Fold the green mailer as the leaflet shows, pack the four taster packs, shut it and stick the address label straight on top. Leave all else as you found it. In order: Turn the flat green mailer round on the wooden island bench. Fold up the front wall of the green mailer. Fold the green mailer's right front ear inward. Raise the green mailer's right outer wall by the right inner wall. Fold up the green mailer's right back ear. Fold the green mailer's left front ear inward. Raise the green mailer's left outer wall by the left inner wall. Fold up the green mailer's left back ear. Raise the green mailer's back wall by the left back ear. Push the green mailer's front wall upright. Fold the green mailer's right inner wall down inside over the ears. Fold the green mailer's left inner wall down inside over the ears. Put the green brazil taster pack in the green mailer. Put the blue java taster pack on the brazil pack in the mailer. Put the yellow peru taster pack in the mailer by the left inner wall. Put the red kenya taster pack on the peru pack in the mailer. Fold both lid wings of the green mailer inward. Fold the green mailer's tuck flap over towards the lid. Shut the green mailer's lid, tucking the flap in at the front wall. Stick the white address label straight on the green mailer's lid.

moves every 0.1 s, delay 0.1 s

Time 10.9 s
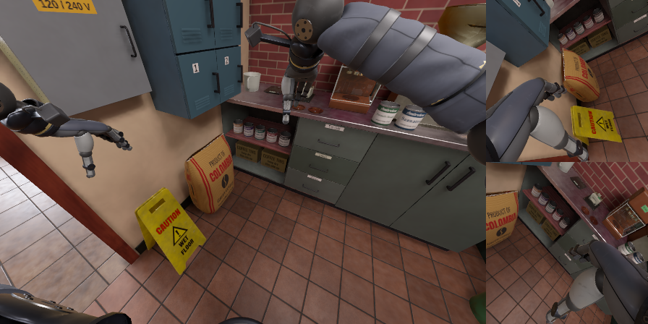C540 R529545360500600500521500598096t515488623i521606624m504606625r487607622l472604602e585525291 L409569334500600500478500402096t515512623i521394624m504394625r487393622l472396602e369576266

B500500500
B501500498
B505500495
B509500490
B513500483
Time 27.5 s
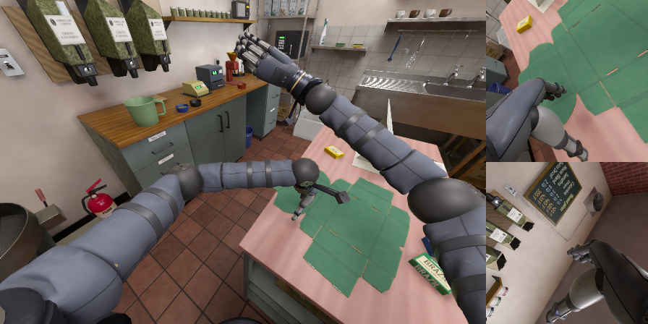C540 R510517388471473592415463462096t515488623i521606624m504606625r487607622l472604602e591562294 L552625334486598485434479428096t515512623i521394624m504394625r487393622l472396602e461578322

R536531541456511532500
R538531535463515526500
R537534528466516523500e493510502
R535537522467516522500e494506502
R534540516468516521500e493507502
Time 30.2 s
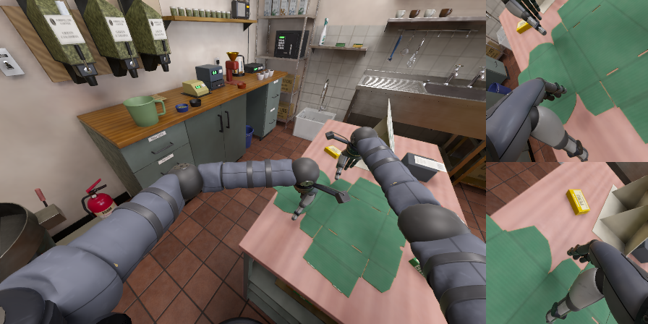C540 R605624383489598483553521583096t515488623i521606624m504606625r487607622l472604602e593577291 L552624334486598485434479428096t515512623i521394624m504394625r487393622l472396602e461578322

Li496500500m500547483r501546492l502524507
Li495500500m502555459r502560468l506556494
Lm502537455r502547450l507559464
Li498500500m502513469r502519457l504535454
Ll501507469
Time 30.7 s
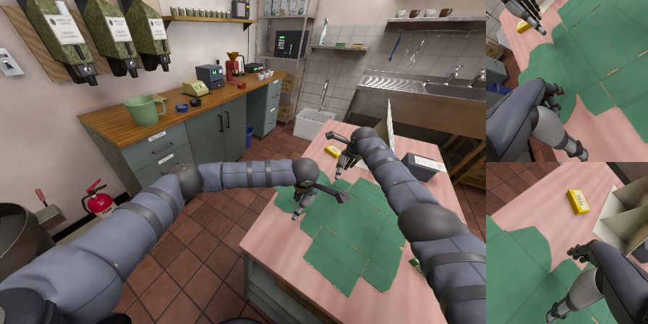C540 R605624383489598483553520583096t515488623i521606624m504606625r487607622l472604602e593577291 L552624334486598485434479428072t515512623i516396624m506454587r489457590l478454594e461578322

Ll500499487
Lr500499497
Rm500497500 Lr500500498
Ri498500500m500480498r500487501l500497502
Ri496500500m500453483r500460494l502476507
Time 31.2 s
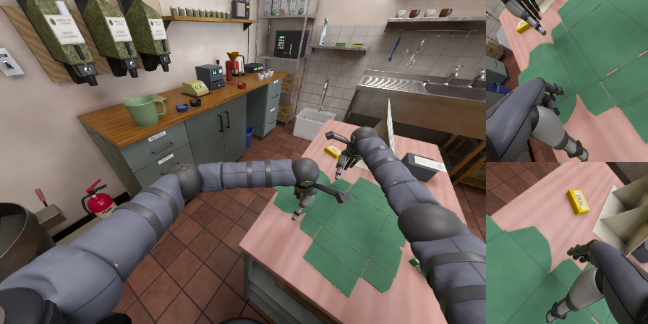C540 R605624383489598483553520583096t515488623i521606624m504606625r487607622l472604602e593577291 L552624334486598485434479428072t515512623i515394624m506456575r490460567l478461560e461578322

Ri495500500m502445459r502440468l506444494
Rm503463455r503451451l507440465
Ri498500500m502487469r503478455l504465454
Rr501496477l501493469
hold
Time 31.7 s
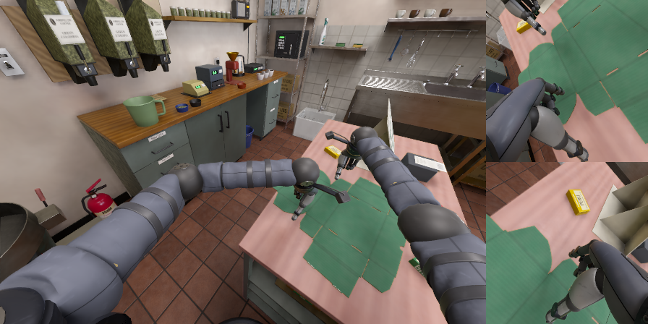C540 R605624383489598483553520583071t515488623i516604624m506544578r490540575l479537574e593577291 L552624334486598485434479428072t515512623i515394624m506456575r490460566l478461560e461578322

Rt500501500i500498500r500500497l501501495 Lt500498500i500501500
R500507500t500510501i500490501 L500507500t500490502i500509502
R500516500t500514501i500487501 L500516500t500487501i500512501
R500525500t500513500i500492501l500500499 L500525500500500501500t500489501
R500530500t500506500i500494499 L499530500t500487501i500513501m500500498r500499498l500499498
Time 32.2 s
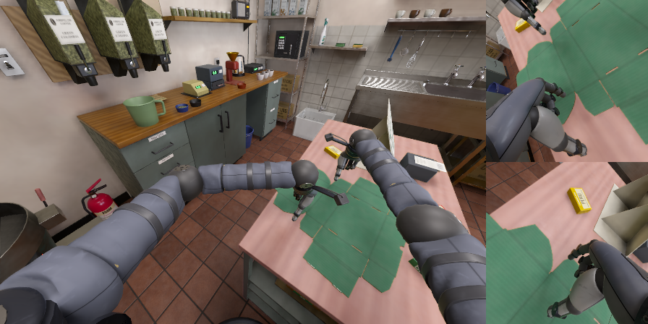C540 R605628383489598483553520583057t515497624i515595625m506544575r490540566l479539560e592578291 L552628334486598485434479428059t515503625i515403625m506456575r490460566l478461560e461580322

R499530500t500503500i500497500 L500530499t500497500i500504499m500500499r500499500l500500499
R500525499500500500500t499500500 L499525500t500496499i500505500
R500515500t498501499i500499499 L500515500t501484499i501517499m500500499r500500499l501500499
L500506500t500502499i500498499m500500501r500501500l501500500
R500500500 L500501499t499506499
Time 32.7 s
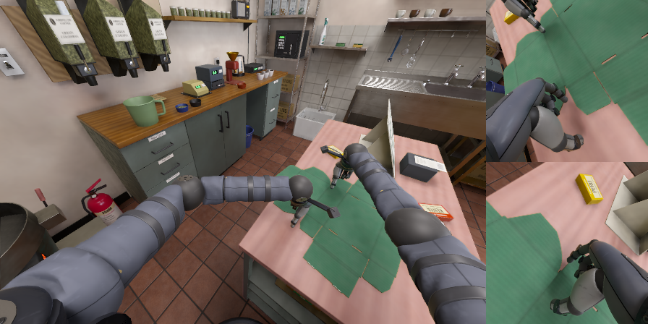C540 R605641383489598482553521582048t514504624i515589625m506544575r490540566l479539560e588582291 L552641334485598485434479428038t516490624i516418625m506456573r490459566l478461559e461586319

Rt501500500 Lr500500501l500500501
hold
R499505500 L500504501t499501500
R499511499 L500510501
R499514499 L500514500t500501500
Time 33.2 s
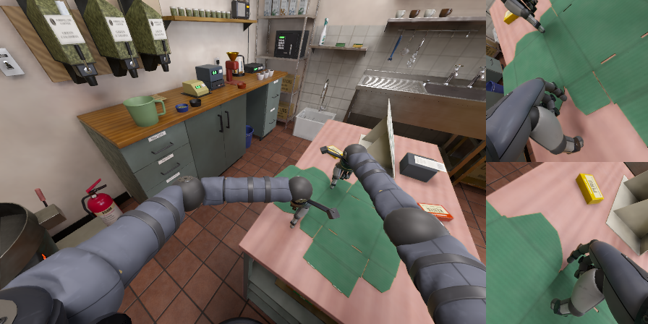C540 R605642383489598483553521583047t514504623i516589624m506544575r490540566l479539560e588582291 L552642334485598485434479428047t514495624i515411624m506456574r490460566l479461559e461587319

R500513499 L500514500t501500500
R500512499 L500512500i500499500
R500512499i500502501 L499512500
Li501498501
Li501497501
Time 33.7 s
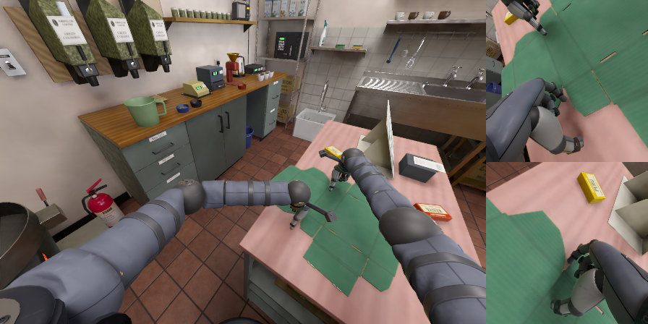C540 R606645384490598485553518583046t515504623i514587623m506544575r490540566l479539560e587582293 L553645335488598487434482428046t515496624i514413623m506456574r490460566l479461560e462589319

Ri501504501
R500508498i501505501 L499507500i501496501
R500502498 L500501501
R498501496i501505500 L503500503i502496501
R496501492i501505500e514507491 L507500504
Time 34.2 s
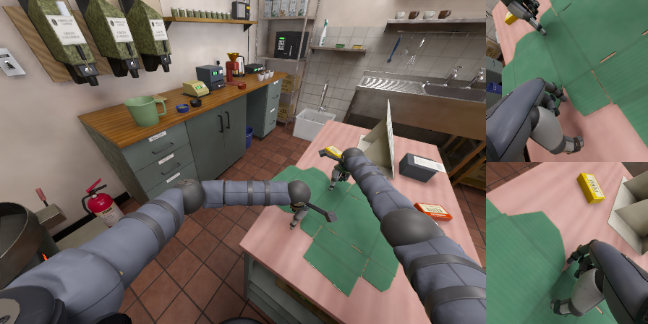C540 R606644384490598484553519583046t515504623i515588625m506544575r490540566l479539560e588583292 L552644335487598486434481428047t515496624i515412624m506456574r490460566l479461560e462589319

R493501492498498501500 L503500504i501495500
R492502496498496501500i501500500 L495501504e496496503
R488502499499493501500i501498500 L485501506i500496499
R483502501499490501500i501496500 L478501508i499498499
R482502501499487501500i501496500 L473501510
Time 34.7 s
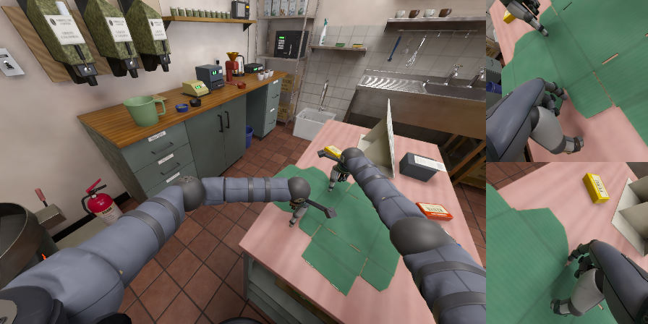C540 R602643381490598483548520585049t515505623i515594624m506544575r490540566l479539560e592586288 L551643336486598485434480428048t515495624i516408625m506456574r490460566l479461560e460587320

R481502500499484501500i501495500 L470501512i499500500
R483502499499482500500 L469501514i499500500
R487501498499482500500t499500500i500496500 L471501515i499501500
R492501497499482501500 L474501516
R497501495500482501500t500499500 L478501517i499501500e482493502
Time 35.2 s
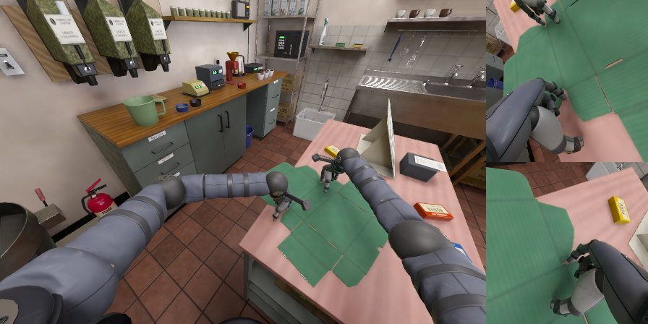C540 R594644381496598480522521595047t515505623i515589624m506544575r490540566l479539560e592588287 L536644343486598485434479428048t515495624i515409624m506456574r490460566l479461560e446587321

R501501492500483500500t501500500 L481500519i499501500e486493502
R505501490500483500500t501500500 L484500520
R508501488499483501500 L488500520
R512501485499483501500 L492500521
R516501481500483500500i501500501 L498501520
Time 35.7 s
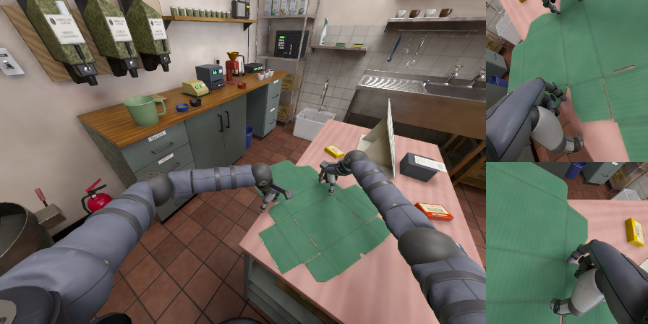C540 R595644376502598479490521597047t515504623i515588624m506544575r490540566l479539560e596589284 L526644353485598485434479428047t515495624i515411624m506456574r490460566l479461560e439585321

R519501477500483500500 L503500519
R521501472499483500500 L508499518
R523502469499483500500 L513499517
R523502466499484500500 L517499514
R522502463499485500500e525502471 L521499511i501499500
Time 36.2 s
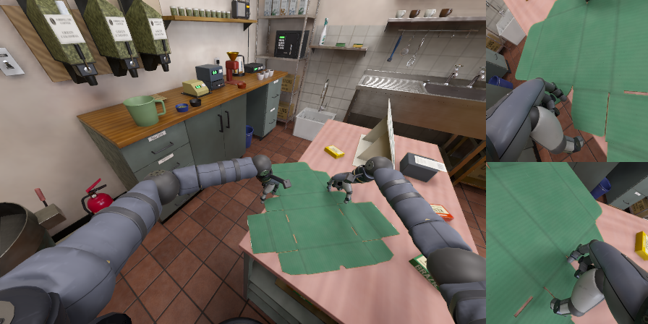C540 R605643364509598482460520589047t515504623i516590624m506544575r490540566l479539560e607592273 L528644363485598485434479428047t515495624i514411624m506456574r490460566l479461560e445584322

R521502461499486500500i499498500 L523500509
R519502461499487500500 L525502506
R517501461499488500500 L527502503
R515501461499489500500 L528501500
R512501464498490500500 L526501498
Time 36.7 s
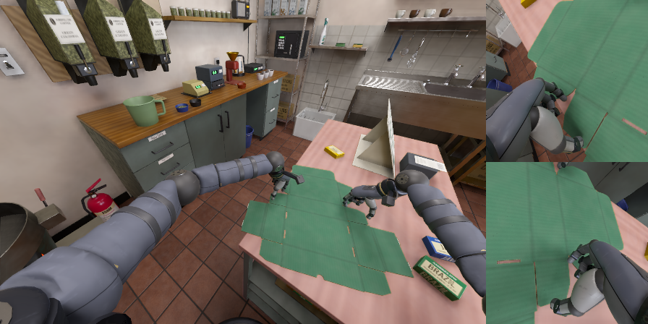C540 R616644344513598485438520576047t515504623i514589624m506544575r490540566l479539560e620593256 L540644367485598484434479428047t515495624i515411624m506456574r490460566l479461560e460583321

R509501470499492500500 L522501497i500499500
R506501477499494500500i501499500 L517501497e518494496
R503501483499496500500 L512501498e513493498
R501501490499498500500 L507501499e508495499
R501501496499499500500i501499500 Li500498500
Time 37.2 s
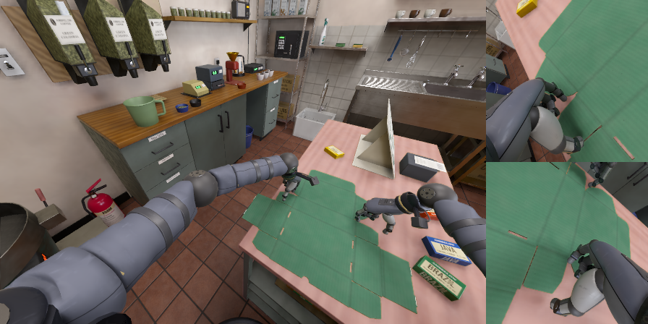C540 R620644329515598486428520567047t515504623i514589624m506544575r490540566l479539560e626593244 L551644366485598485434479428047t515496624i515412624m506456574r490460566l479461560e471581319

hold
Ri501499500
hold
R504495499i501500500 L498494503
R509487497 L494484507i500497500
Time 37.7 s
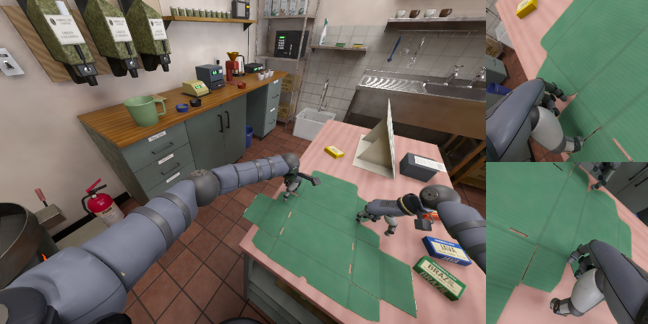C540 R621644328515598486428521566046t515504623i515588624m506544575r490540566l479539560e626592243 L552644366486598485434479428047t515496624i515412624m506456574r490460566l479461560e472580319

R505475496501502500500 L494474507i500499500
R494465496501505501500i499501500 L497468503i500501500
R481467494502509501500 L500475500
R472477492504514502500 L500489500
R467486491504516502500
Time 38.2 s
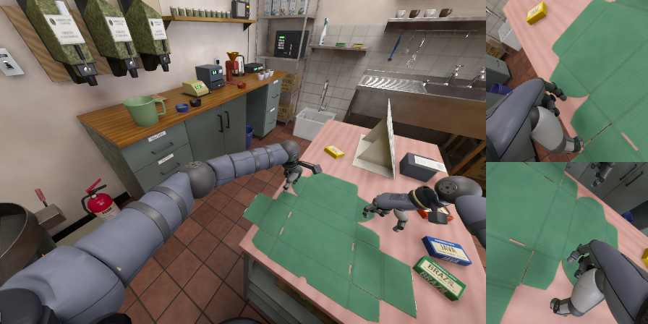C540 R619631326514598487433519572047t515505623i515589624m506544575r490540566l479539560e629588239 L550632368486598485434479428047t515496624i515410624m506456574r490460566l479461560e470575321

R467488491504517502500
R466488491504517502500
R466488491504517503500
R466488491504517503500
R467488490504517502500
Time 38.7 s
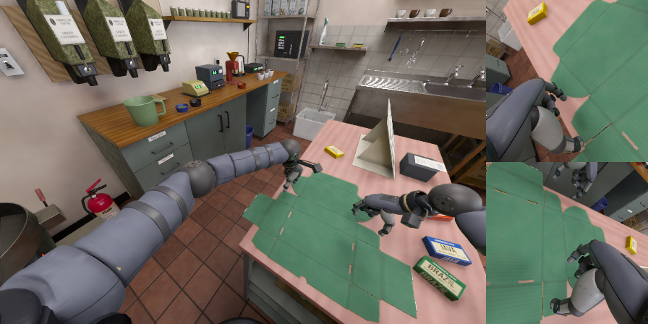C540 R601624321507599491458511590047t515505623i515589624m506544575r490540566l479539560e632587230 L550632368485598485434479428047t515496624i515410624m506456574r490460566l479461560e470575321

R466488490504517502500
R466488491504517502500
R468490492504516502500
R472491492503514502500
R481494494502510502500
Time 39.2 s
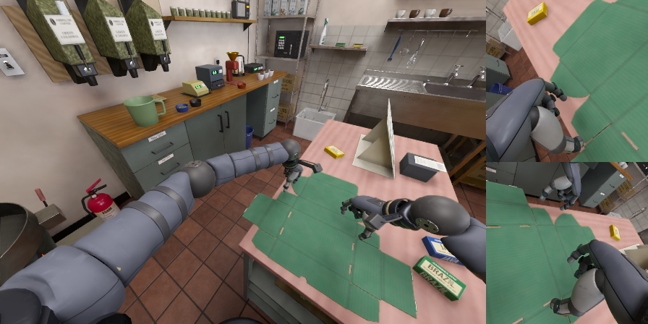C540 R583617316502600498487502599047t515505623i515589624m506544575r490540566l479539560e631589229 L550632368485598485434479428047t515496624i515410624m506456574r490460566l479461560e470575321

hold
hold
hold
hold
B499500494
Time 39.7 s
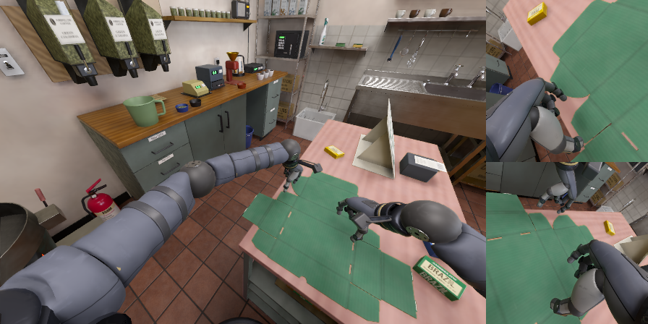C540 R578616315500600500496500600047t515505623i515589624m506544575r490540566l479539560e629592231 L550632368485598485434479428047t515496624i515410624m506456574r490460566l479461560e469575321

B498500480
L501500499 B496500462
B494500446
R502499498 L503499497 B493500437
R501499498 B493500434
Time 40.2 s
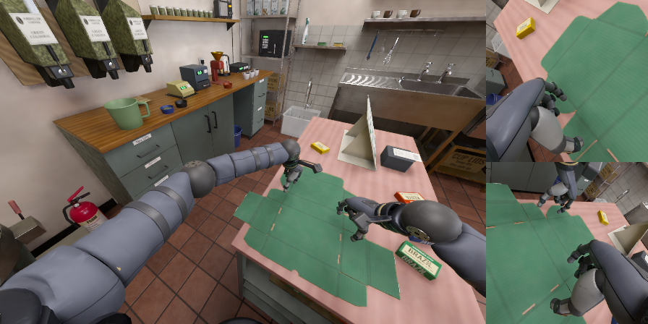C540 R578616314500600500496500600047t515505623i515589624m506544575r490540566l479539560e629592231 L550632368486598485434479428047t515496624i515410624m506456574r490460566l479461560e470575321

B493500437
B494500445
L499500501 B495500458
B497500475
R499500501 L498500501
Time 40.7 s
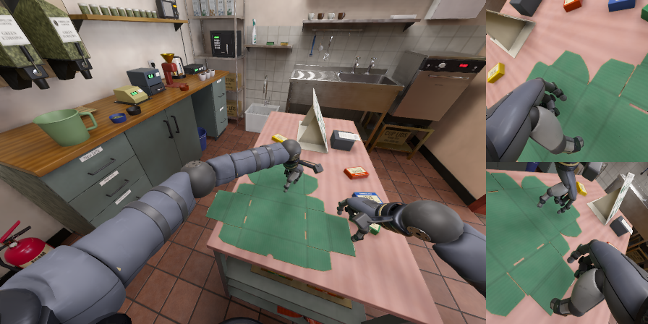C540 R578616315500600500496500600047t515505623i515589624m506544575r490540566l479539560e629591231 L550632368485598485434479428047t515496624i515410624m506456574r490460566l479461560e470575321

R498500502 L497500501
hold
hold
hold
R489505497501502500500t500500499i500498498 L492500495500507499500
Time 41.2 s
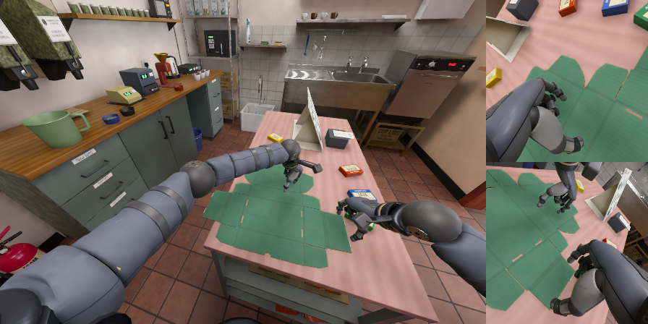C540 R578616315500600500496500600047t515505623i515589624m506544575r490540566l479539560e629592231 L550632368485598485434479428047t515496624i515410624m506456574r490460566l479461560e470575321

R476510496502504500500t500505494i501489484 L483501490501514497500
R464514495502506499500t501511485i501489484 L476501488501517496500
R458517494502508499500t501510488i501496493 L475500487501518496500
R456519496503508500500t500504497i500500501m500500498r500501499l500500499 L477501486501519496500
R455520498503508500500t500501496i500499498m500499500r500501500 L478501487501519497500
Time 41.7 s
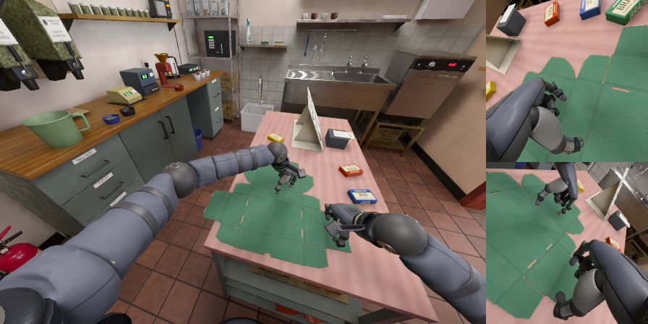C540 R565622312500600503504497600031t516515611i516578609m506544575r490540566l479539560e622602237 L542632363487599490418484445047t515496624i515410624m506456574r490460566l479461560e455578323

R454519495503508499500t499500498i500499498 L477502487500519497500
R454519491503508499500t499503498i500497499m500500498r500500499l500500499 L476501487500518496500
R456520487503508499500t500506498i501495498m500500497r500500497l501500497 L476501487501518496500
R461521485503507500500t500499500i500501500m500500501r500500501l500500501 L476501486501519497500e473503496
R473523487502505500500t501498498i500503499m500500502 L477501486501519497500e474503495
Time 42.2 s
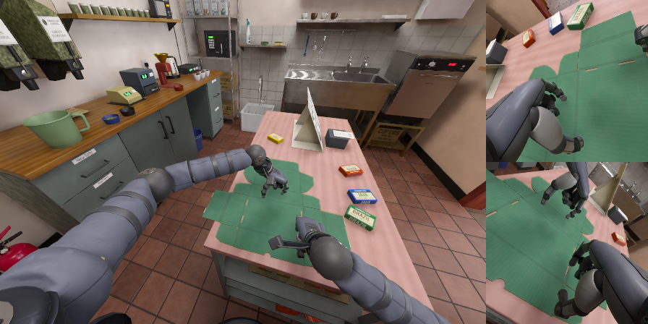C540 R541632309502600508519491598025t515518609i516575609m506543572r490540564l479539558e601619246 L529633356491600496403491477047t515496624i515410624m506456574r490460566l479461560e437583322

R486523490l500500502 L477502487500519497500e476504494
R495514494 L477505488500519496500e478505493
R500505498 L478508488501518496500
L484517491501512498500
L492524495500506499500
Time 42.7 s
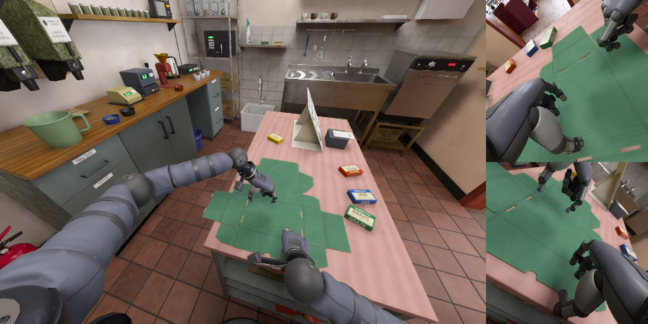C540 R533641304502599510524490597029t516516607i516578608m506543574r490541566l479539560e595625244 L517635349498600500401498511047t515496624i515410624m506456574r490460566l479461560e424585318

L498525499
L500520500
L500516500
L500513500
L499511500500500501500
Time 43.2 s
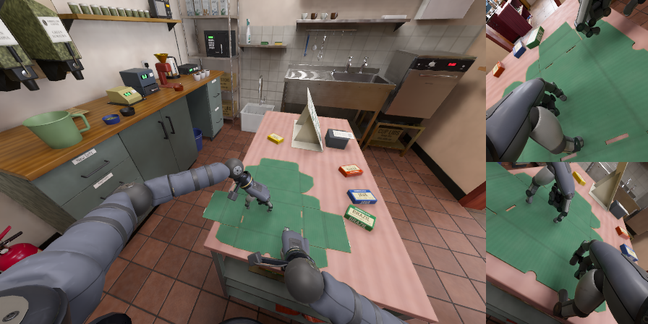C540 R533641304502599510524490597029t516516607i516578608m506543574r490541566l479539560e595624244 L515646348499600500401499517047t515496624i515411624m506456574r490460566l479461560e424590316

Lt499500500
R501501502500500500500 Lt498500500
Li500498500
R500502501
R500510502497500501500
